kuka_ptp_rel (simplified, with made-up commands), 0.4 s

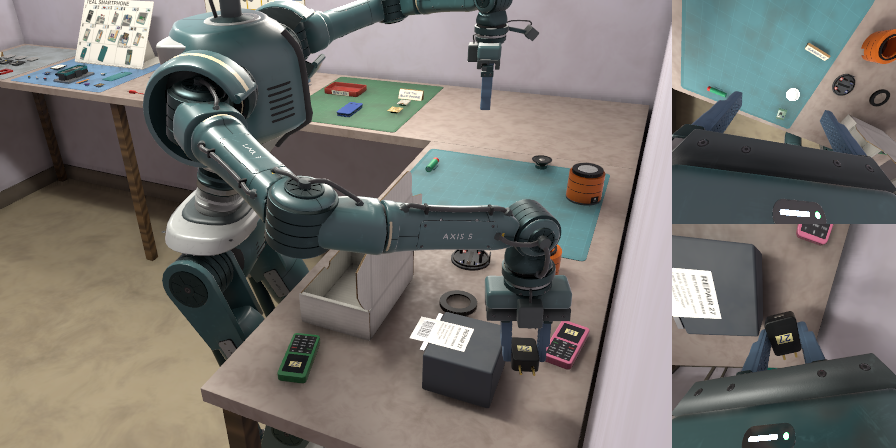R joints 77 45 -87 68 82 -78 -72, 569 -337 111, 6 0 -100, 99 10 6, 38. L joints 101 55 -91 94 97 -98 40, 482 296 288, 0 0 -100, 0 -100 0, 110. Torso joints 441. Base. Camera 495 -1078 738, -23 84 -49, 97 24 -5

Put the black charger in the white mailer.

R: PTP_REL {A1 1.16, A2 2.74, A3 0.67, A4 5.65, A5 -0.05, A6 -2.10, A7 2.77}
R: GRIP(26.3)
